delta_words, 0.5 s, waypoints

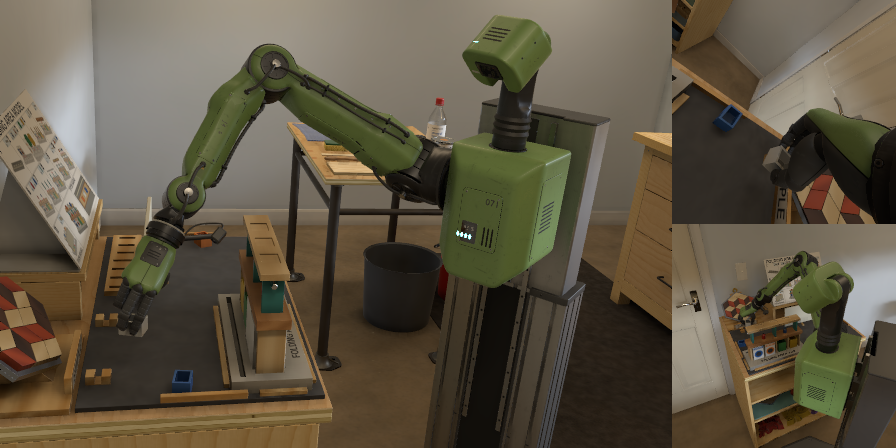R -288 596 1096, -34 94 1, -7 -1 -100, 27, tips 16 26 124, 22 67 125, 3 67 125, -10 40 67. Base. Camera 701, 3 34 94, 100 -8 0

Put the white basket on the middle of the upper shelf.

R up 127 tipaway 0 close 14t500505499i500497499m500498499r500500500 B500500500
